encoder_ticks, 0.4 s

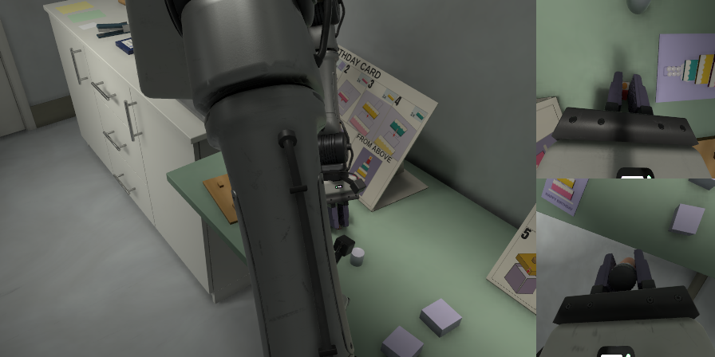R joints 19 48 -101 116 -14 -36 -139, 147 -114 137, 21 54 -82, 93 -37 0, 28. L joints 22 47 -100 86 -1 -9 -151, 208 227 21, 15 -49 -86, -95 -30 0, 13. Torso joints 622. Base. Camera 82 -643 825, -4 79 -62, 100 5 0
2259,2593,893,3364,1891,1638,470,28,2293,2587,907,3030,2036,1947,330,13,622,0,0,2048

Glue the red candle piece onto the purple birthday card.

2259,2593,893,3364,1891,1638,470,0,2301,2624,910,3107,2037,1902,342,8,622,0,0,2048
